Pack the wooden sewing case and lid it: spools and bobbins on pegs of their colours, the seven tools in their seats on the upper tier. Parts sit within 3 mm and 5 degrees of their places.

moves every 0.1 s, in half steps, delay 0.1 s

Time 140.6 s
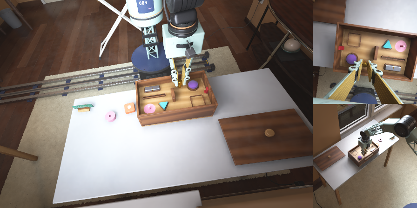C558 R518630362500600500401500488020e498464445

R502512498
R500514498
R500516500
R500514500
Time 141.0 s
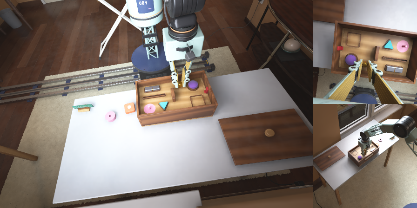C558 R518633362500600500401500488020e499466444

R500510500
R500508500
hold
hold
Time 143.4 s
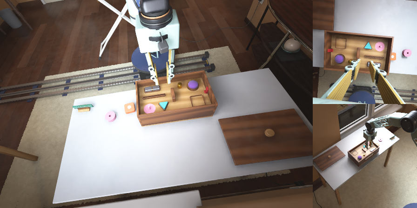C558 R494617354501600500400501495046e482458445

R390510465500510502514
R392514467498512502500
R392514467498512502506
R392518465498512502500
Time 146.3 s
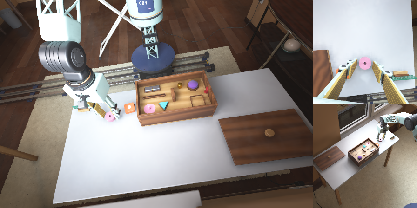C558 R433651335500600500401500515065e446495428

hold
hold
hold
hold
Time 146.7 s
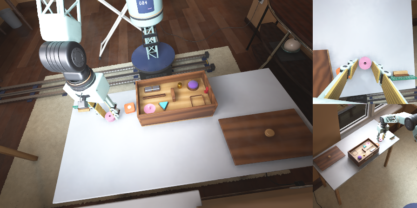C558 R433651335500600500401500515046e446494428

R500502500
hold
R500502500500500500496
hold
R500500500
R500490500
R502474500
R510444500
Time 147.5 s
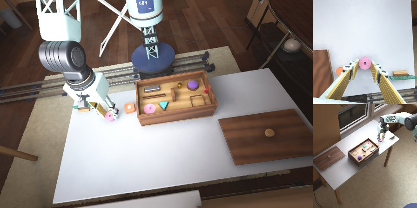C558 R433649336500600500401500515046e446493429

R522424499500504500500
R544410500502510500500
R566412501502516500500
R588422500502524500500
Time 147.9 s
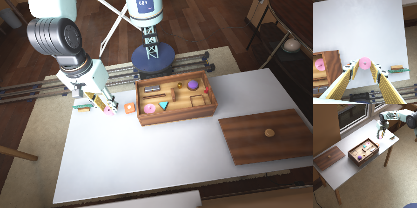C558 R441632336500600499402500521046e451481433

R598434499502532500500
R604452499502536500500
R606464501502538498500
R608476499502536498500
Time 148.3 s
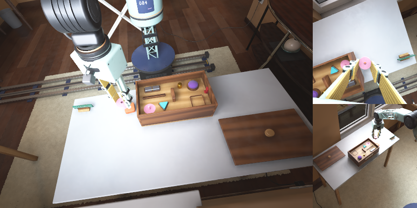C558 R462621335499600500411499545046e465473436

R608488499502534498500
R594508499500526498500
R570524501500516498500
R538534500500508498500
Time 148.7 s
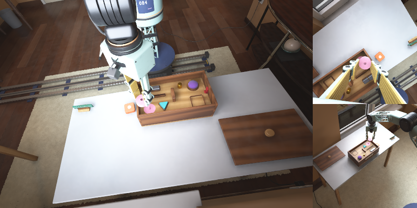C558 R483622335499600500421499561046e476475435

R514534499
R502528500
R500518500
hold
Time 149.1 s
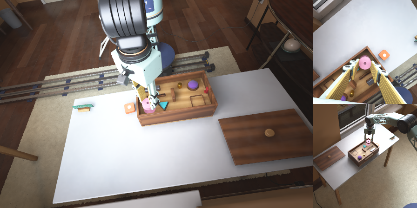C558 R483627335500600501422499562046e477478434

hold
hold
R500504500
R500508500
R500514500
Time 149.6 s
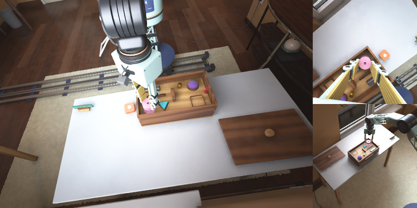C558 R483627335500600500421499562046e477479434

R500514500
R500516500
R500518500
R500520500
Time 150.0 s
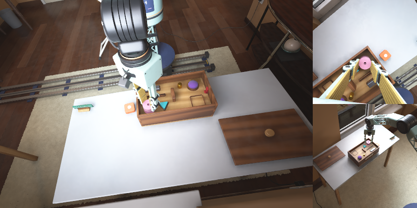C558 R483630335500600501421499562046e477481433

R500520500
R500514500
R500508500
hold
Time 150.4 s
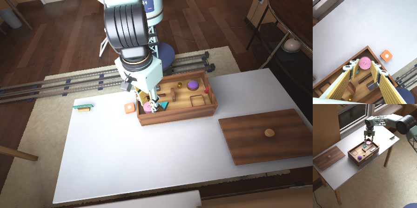C558 R483634335500600501421499562046e477483432

hold
R500500500500500500510
R500500500500500500508
hold
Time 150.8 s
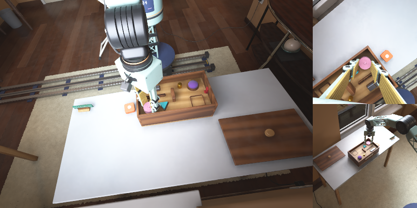C558 R483634335500600500421500562047e477482432

hold
hold
hold
R500488500
R500474500
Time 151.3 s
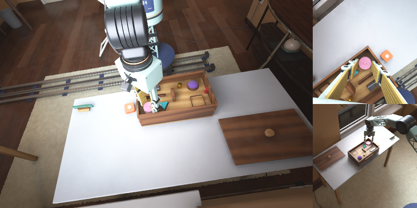C558 R483633335500600500421500562054e477482432

R500448500
R498434500
R488436501500502500500
R472450503500506500500
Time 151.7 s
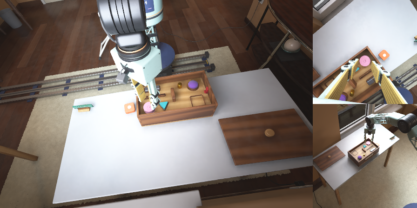C558 R483621335500600499422500562054e476474436

R440470509502512500500
R413480514502518498492
R393492517502524498500
R387500518500530500480
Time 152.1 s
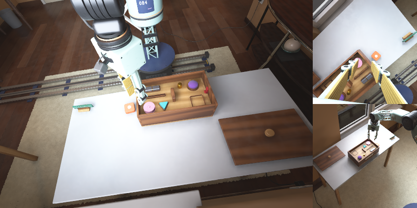C558 R464617338501600500432500573044e466469438

R387504518500534500500
R385506520500536502486
R385512518502536502500
R387516520502538502493
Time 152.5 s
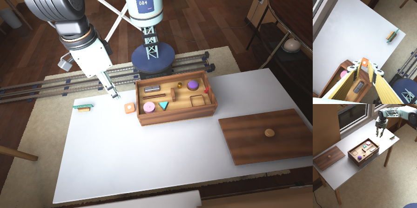C558 R443618342501600500450501586023e452468439

R387520520500538502500
R387522520500536502500
R389524518500534502500
R389528516500534502500
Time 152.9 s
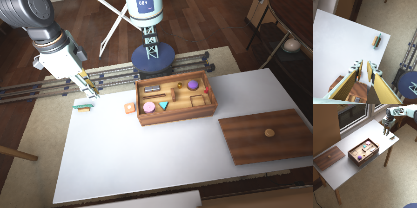C558 R420623345501600500474500597018e438470440

R393534517500530502500
R399542517500524502500
R417550514500516502500
R436550509500512502500
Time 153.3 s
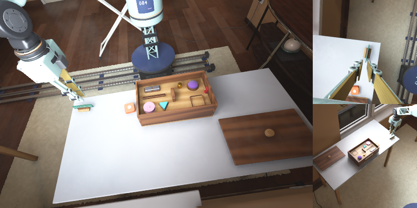C558 R400631349502600500492500600018e425477440

R466546504
R486538501
R500524502498500504500
R502514500
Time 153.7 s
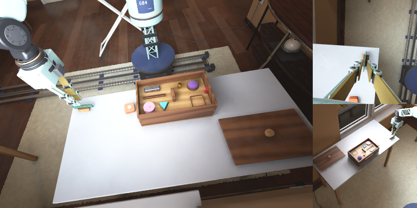C558 R395639349501600501495500600018e422482438

hold
hold
hold
hold
R500512500
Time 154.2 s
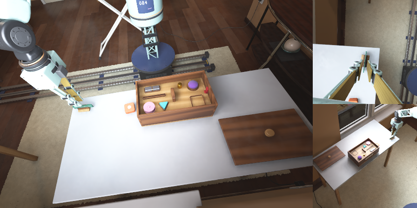C558 R395639349500600500495500600018e422482438

R500524500
R500538500
R500538500
R500530500
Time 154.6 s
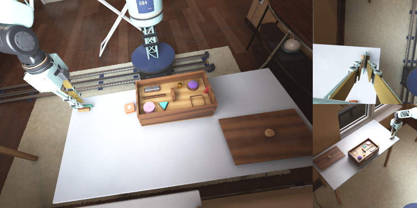C558 R395645349500600500495500600018e422486437

R500516500500498500482
R500504500
R500502500
R500504500
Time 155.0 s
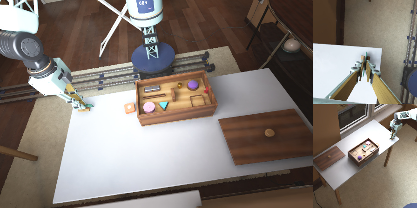C558 R395648349500600500494500600003e422488436

hold
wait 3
R500490500
R502476500
R518454501
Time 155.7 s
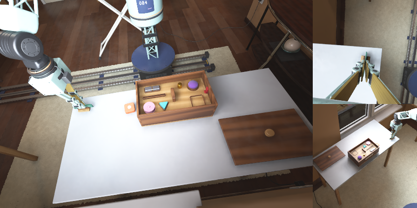C558 R395646349500600500494500600003e422486437

R538440500
R568436501
R590438500
R606448501502498500500
